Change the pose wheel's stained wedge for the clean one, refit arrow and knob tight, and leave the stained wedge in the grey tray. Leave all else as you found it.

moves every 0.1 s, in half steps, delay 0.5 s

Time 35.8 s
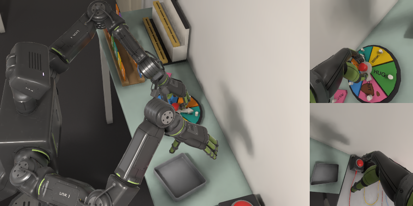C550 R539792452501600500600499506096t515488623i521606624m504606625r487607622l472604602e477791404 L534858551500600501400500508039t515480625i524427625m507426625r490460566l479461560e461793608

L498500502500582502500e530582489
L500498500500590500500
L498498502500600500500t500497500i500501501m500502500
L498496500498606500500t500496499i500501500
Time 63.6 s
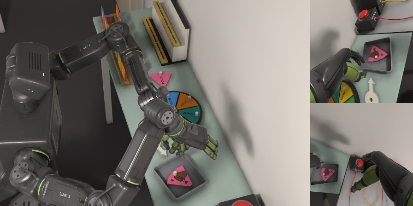C550 R539793452501600500600499506096t515488623i521606624m504606625r487607622l472604602e477791404 L530852497500600500409500541026t515474624i524433625m506432625r490460566l479461560e481793577

L489498606500494500500e443512567
L489498606500494500500
L489498606500492500500
L491498606500492502500
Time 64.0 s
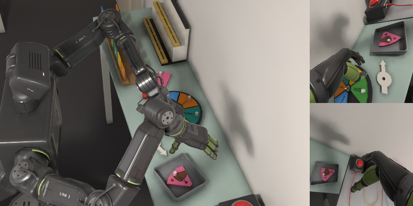C550 R539793452501600500600499506096t515488623i521606624m504606625r487607622l472604602e477791404 L528852521500600499407500536026t515474624i524433625m506432625r490460566l479461560e472794596

L489498604502492502500
L489498604502492500500e438520541
L489498606500492500500e436522537
L491496606500492500500e439522532
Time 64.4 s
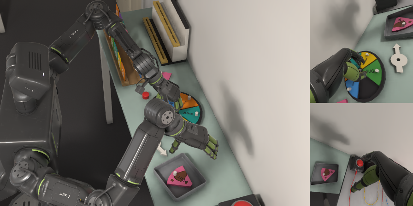C550 R539792452501600500600499506096t515488623i521606624m504606625r487607622l472604602e477791404 L526852544501600500405501531026t515474624i524433625m506432625r490460566l479461560e459796612

L489498606500492500500e447526525
L491498604502492500500e449522521
L491500604502492500500
L490504598500492500500
